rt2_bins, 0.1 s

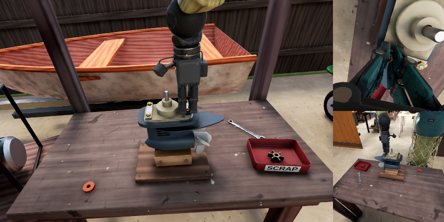R 681 -281 261, 0 0 -100, 97 22 0, 8. Base. Camera 236 -330 553, 80 20 -56, 20 -98 -7

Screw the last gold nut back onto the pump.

0 128 128 128 128 129 86 255 128 128 128
